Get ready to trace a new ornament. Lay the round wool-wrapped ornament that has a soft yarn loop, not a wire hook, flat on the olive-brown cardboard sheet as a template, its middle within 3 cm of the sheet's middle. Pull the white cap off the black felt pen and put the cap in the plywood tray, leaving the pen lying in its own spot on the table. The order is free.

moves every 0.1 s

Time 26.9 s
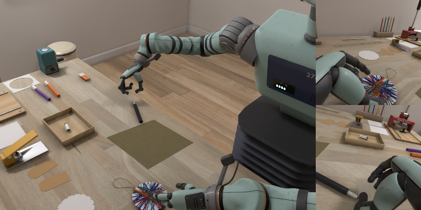C535 R480643468513588454404500472013t514522591i514557591m505537562e554624538 L509639358458557571589508545035t512493605i513428605m506463562e613594311

R507506483514500503500e482496498
R507507483513500503500
R505507485512500503500
R504510490509500503500
R504513494505500502500
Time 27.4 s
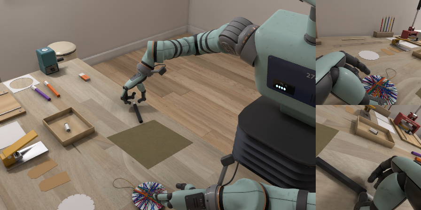C535 R482649461507597475404500473013t514522591i514557591m505537562e546622536 L509639358458557571589508545035t512493605i513428605m506463562e613594311

R503511497
R501507499
R501503500
hold
hold
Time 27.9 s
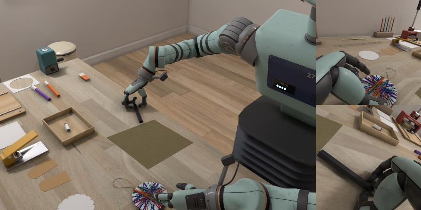C535 R482652460507597477404500473012t514522590i514557591m505537562e546624535 L509639358458557571589508545035t512493605i513428605m506463562e613594311

Rt500502500i500498500
Rt500504500i500496500
hold
Rt500504501i500496501
Ri500496501
Ri500496501
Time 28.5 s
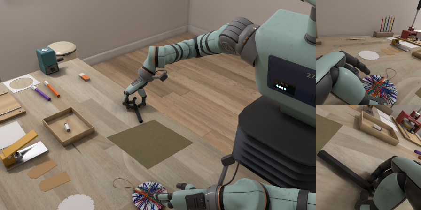C535 R482652460507597477404500473007t515525590i515552591m505537562e546624535 L509639358458557571589508545035t512493605i513428605m506463562e613594311

Rt500502500i501495500
Rt500498500i500499500
Rt500502498i501497498m500500499
Rt500507497i501494496m500500497
Rt501510496i502492495
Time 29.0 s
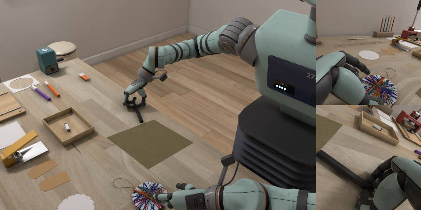C535 R482652460507597477404500473005t515526589i516549591m505537562e546624535 L509639358458557571589508545035t512493605i513428605m506463562e613594311

Ri501493497m500500497
Rt501510497i501493498m500500497
hold
Ri501492497m500500497
R500499501t501510496i501491496
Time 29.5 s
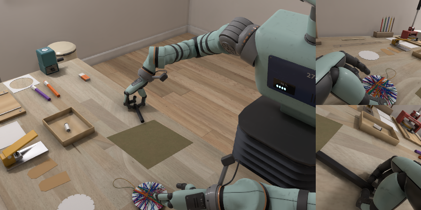C535 R482652460507597477404500473002t515528589i516548590m505537557e546624535 L509639358458557571589508545035t512493605i513428605m506463562e613594311

R500495501m500500498
R500491500m500500498
R495487501500497500500t501509496i501493497m500500498
R489487502500494500500t501506498i501496499
R483491502500492500500t501504498i501497499m500501498
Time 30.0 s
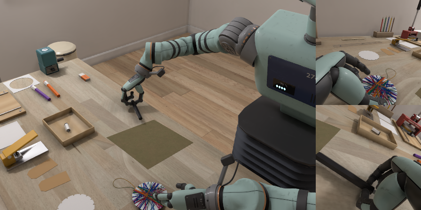C535 R479648460508597477405501468002t515527590i515548591m506537554e543620536 L509639358458557571589508545035t512493605i513428605m506463562e613594311

R477496503500489500500
R471498504500487501500t501505498i501496498e480498491
R468498504500486501500t501507497i501494497e477499488
R469497504500486500500t501508497e475498487
R471498503500486500500t501509496i501493496
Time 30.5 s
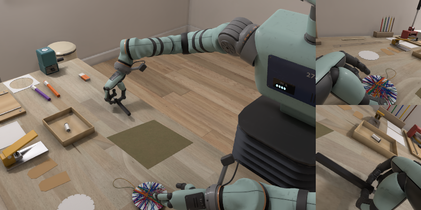C535 R464648462514597480416501446003t515527590i516548591m505538552e532618531 L509639358458557571589508545035t512493605i513428605m506463562e613594312

R474498503500488501500t501510496i501492496
R479499503500490501500t501510495i501491495
R485504502500493501500
R491508501500495501500t501511495i501490495
R496507501t502511495
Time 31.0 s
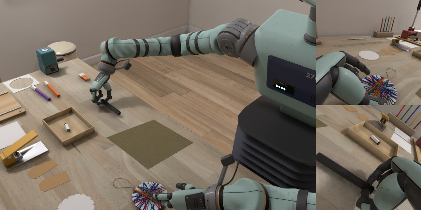C535 R453650463517597483427501432002t515528590i515548591m505538552e524618525 L509639358458557571589508545035t512493605i513428605m506463562e613594311

R500505501t502509496i502492496
R501502500t501508496i501493497
Rt501505498i501496499
hold
hold
